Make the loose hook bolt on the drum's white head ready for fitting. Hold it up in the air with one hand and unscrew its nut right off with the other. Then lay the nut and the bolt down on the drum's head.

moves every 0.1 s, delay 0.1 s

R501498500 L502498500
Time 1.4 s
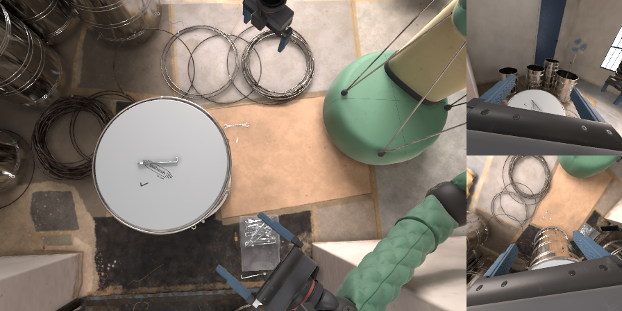C581 R522690359500600500574500433110e521581473 L505644231422507562563506578110e645700249

R498499497500498501500 L501499501
R493500491499496502500 L499500503499501500500
R488501485499493503500 L498501505499503500500
R484501480499490504500 L498501506498503501500
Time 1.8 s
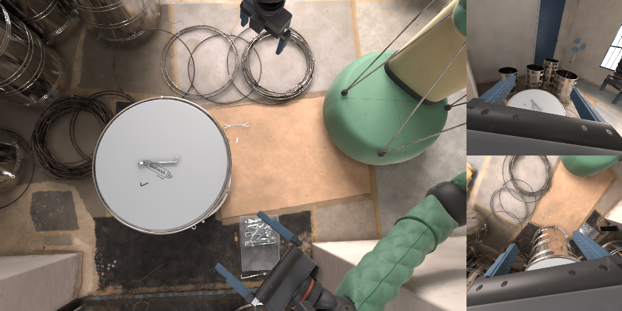C581 R519690355498600499578501437110e520591474 L504645232423508564564507576110e645700249

R481502477499488505500e501592500 L497502507498504501500
R479503475499487506500e502591492 L497503508498504500500
R479504472500486507500e500585482 L497503508498504500500
R477505469500484508500 L498505508497505501500
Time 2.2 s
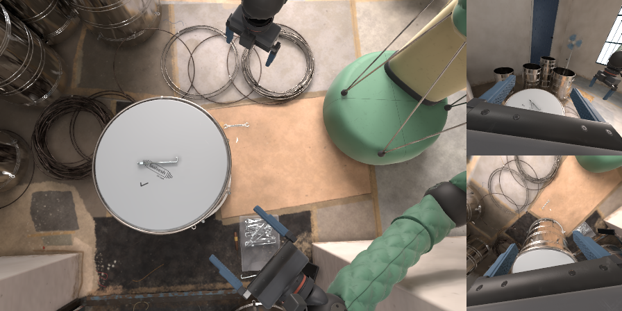C581 R510692345491600497588507453110e520624471 L502646236427509568568509572110e643698249

R476506467501483508500 L497506509497505501500
R477506466502483508500 L496506509497505501500
R478506468502483508500 L497506510498505501491
R478506469503482508500 L498507510498506501500
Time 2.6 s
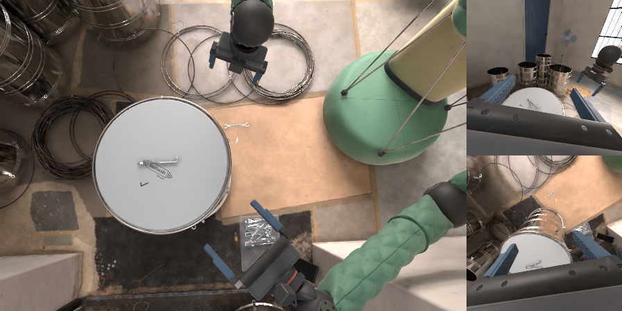C581 R500696331481598496596517477110e518647459 L500650239432511573574513566110e641697249

R479506470504483508500 L498509509497506501481
R480507472504484508500 L498510508497505501500
R481507473504483507500 L499511508498505501491
R481507474505483507500 L499512509498505501500
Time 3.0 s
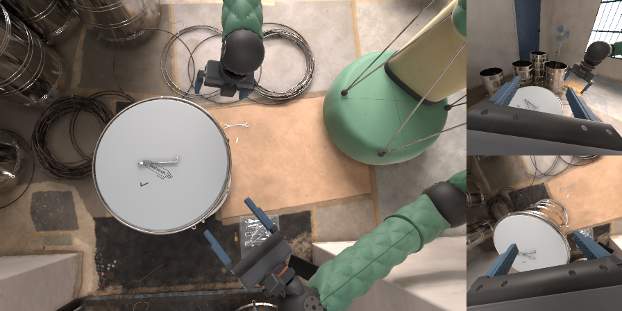C581 R490699318472596496596528503110e515656446 L499655243438513578579517560082e639696249

R482507475505484507491 L499514508498505501490
R483507477505484507500 L500514506498505501500
R484507477506483507481 L501514505498505501490
R485507477507484507500 L501515505498505502500
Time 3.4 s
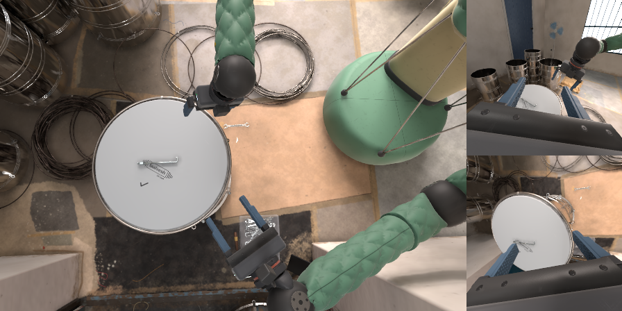C581 R482703308464593496589535529091e513661435 L498662246444514582583519553062e638695250

R485507479507485507491 L501515505498504502490
R485507481507485507500 L501515505498504501500
R486507483507485507490 L502515504499504501490
R486507482508484507500 L502516503499504501500
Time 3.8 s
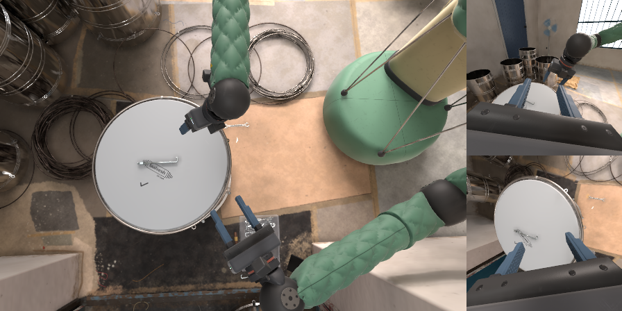C581 R476707300457590497578539550073e511662428 L498668248449515584585522548043e638695250

R487507483508485507491 L502515502499503501490
R486507484509485507500 L502515502499503501500
R487507486509485507491 L503515502499503501490
R488507487509485507500 L503515502499503501500
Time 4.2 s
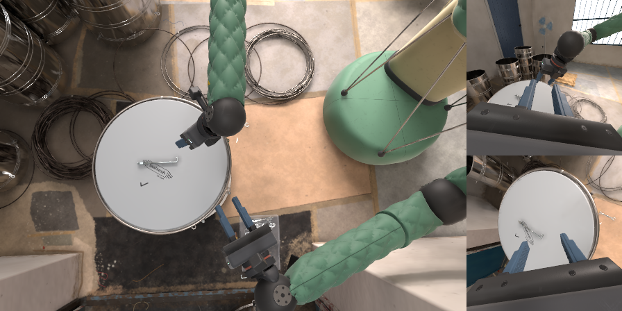C581 R469711292448585498558537573054e509662419 L498677249453515587587524543022e637695251

R488507488509486507490 L503515502499503502496
R489506489510486507500 L503516501499503502500
R489506490510486507491 L503515501499503501500
R489506491510486508500 L503513501
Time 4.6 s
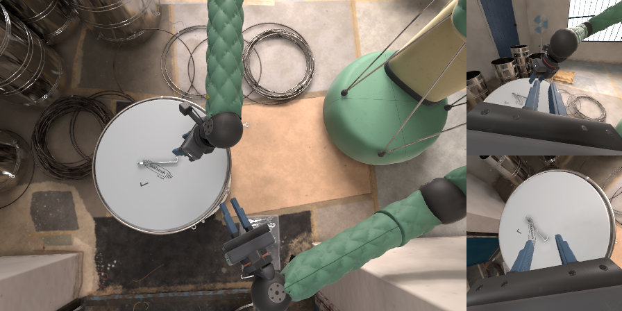C581 R464715287440580498537530588035e507662414 L499684249457516589588527539018e637695251

R489506492510487508491 L502510501500502501500
R489505493510487508500 L502507500
R489506494511487507500 L502503500
R490505495511488508500 L502501500
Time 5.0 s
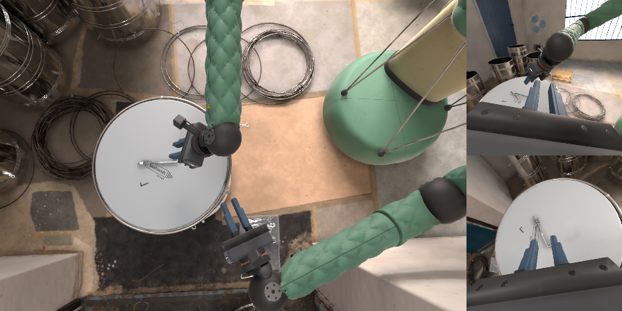C581 R458719284432573498516518597026e506661410 L499688249458515589589527537018e637696252

R490504496511488508500
R492504498510489507500
R493502499508492506500
R496501499506495504500
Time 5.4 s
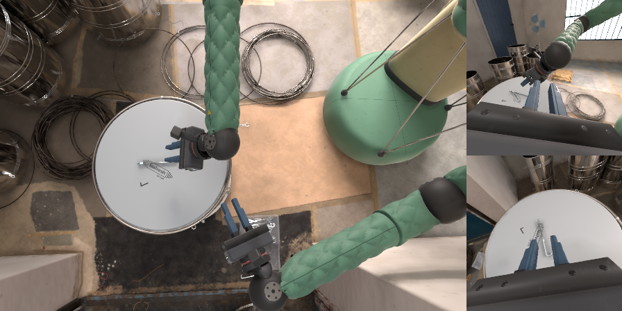C581 R454721283425566497500504600026e505659408 L499688249458515589589527537018e637696252

R498501499504496503500
hold
hold
R501497500500500500500
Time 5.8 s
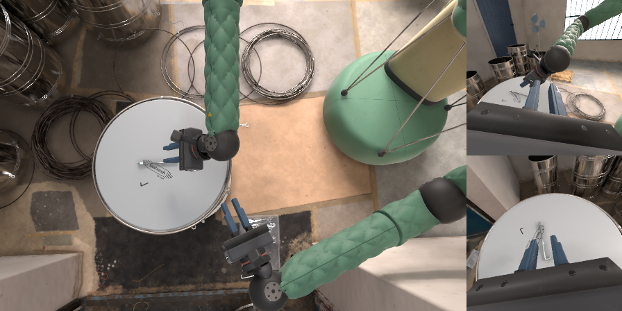C581 R453722283423564497496500600026e505659408 L499688249458515589589527537018e637696252

hold
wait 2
L502497501
R502497501
R502496501 L502497500
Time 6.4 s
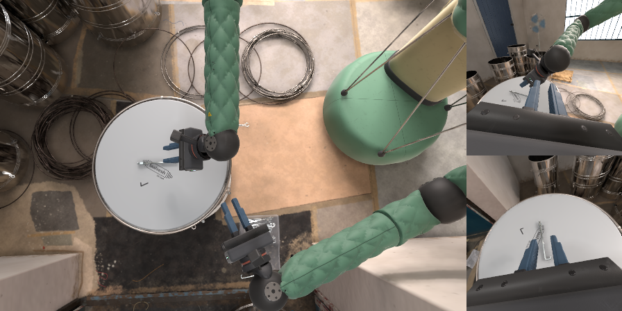C581 R453722283423564497496500600026e505659408 L500688249458515589589527537018e638696252

hold
hold
hold
R499504498
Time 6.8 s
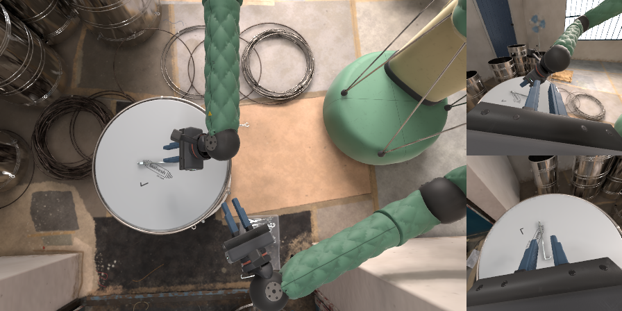C581 R453721283423564497496500600026e505659408 L500688249458515589589527537018e638696252

R496511495
R494517494
R493520494
R494522494500499500500
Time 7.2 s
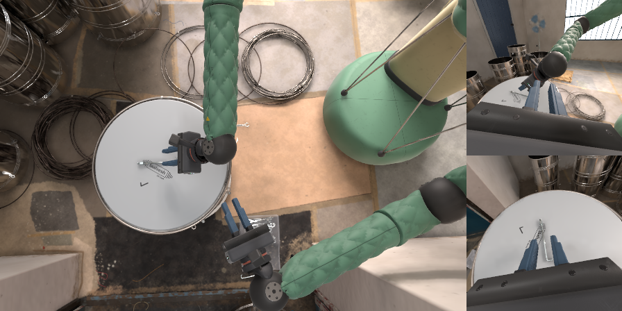C581 R450729280423564497496500600026e506662404 L500688249458515589589527537018e638696252

R497520495
R498517497
R499513499
R500508499
